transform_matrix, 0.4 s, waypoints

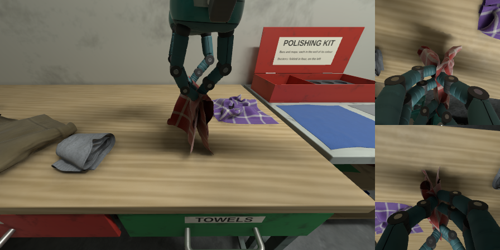R 432 -18 979, 16 6 -99, -12 99 4, 0, tips 0 -8 146, 12 7 146, -12 6 148. L 514 -7 978, -17 2 -98, 10 -99 -4, 0, tips 0 6 144, 12 -10 145, -12 -5 147. Base. Head 0 33. Camera 197 0 1056, 84 0 -54, 0 -100 0
right matrix: -0.980 -0.119 0.162 0.432 -0.111 0.992 0.057 -0.018 -0.168 0.038 -0.985 0.979; gripper: 0.000; thumb: 0.000 -0.008 0.146; index: 0.012 0.007 0.146; middle: -0.012 0.006 0.148
left matrix: 0.980 0.099 -0.172 0.514 0.104 -0.994 0.023 -0.007 -0.168 -0.040 -0.985 0.978; gripper: 0.000; thumb: 0.000 0.006 0.144; index: 0.012 -0.010 0.145; middle: -0.012 -0.005 0.147
base: 0.000 0.000 0.000
head: 0.000 0.576

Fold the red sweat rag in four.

right matrix: -0.980 -0.119 0.162 0.431 -0.111 0.992 0.057 -0.018 -0.167 0.038 -0.985 0.995; thumb: 0.000 0.016 0.133; index: 0.012 -0.006 0.139; middle: -0.012 -0.014 0.137
left matrix: 0.980 0.101 -0.171 0.515 0.106 -0.994 0.022 -0.006 -0.168 -0.040 -0.985 0.995; thumb: 0.000 -0.011 0.134; index: 0.012 0.004 0.139; middle: -0.012 0.011 0.138
